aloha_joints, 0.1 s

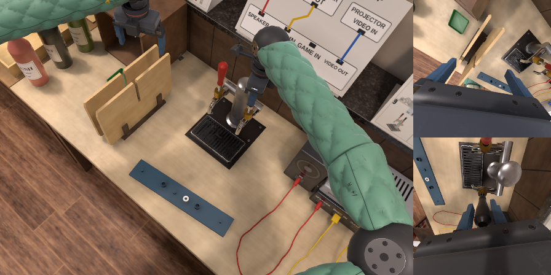R joints -42 143 42 89 127 -78 130, 837 -307 293, 0 0 -100, 99 -14 0, 36. L joints 115 23 -99 76 -68 97 -127, 874 43 342, 0 0 -100, 0 -100 0, 110. Torso joints 572. Base. Camera 269 -274 1073, 45 7 -89, 27 -96 6
[2.012, 0.399, -1.723, 1.334, -1.190, 1.685, -2.214, 1.00, -0.733, 2.499, 0.728, 1.560, 2.220, -1.364, 2.275, 0.33, 0.572, 0.000, 0.000, 0.000]

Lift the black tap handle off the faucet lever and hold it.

[2.012, 0.398, -1.723, 1.333, -1.190, 1.685, -2.214, 1.00, -0.734, 2.498, 0.729, 1.558, 2.221, -1.365, 2.272, 0.33, 0.572, 0.000, 0.000, 0.000]
